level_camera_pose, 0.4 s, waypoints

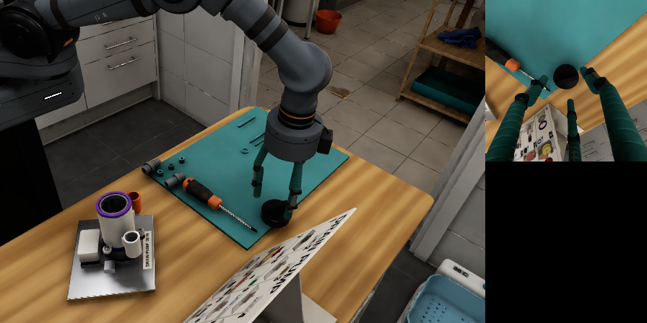R 127 600 587, 0 100 0, 67 0 75, 78. Base. Camera 672, 5 65 75, 100 -8 0
R532650397500600500567500575078 B500500500

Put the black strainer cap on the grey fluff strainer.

R532661397
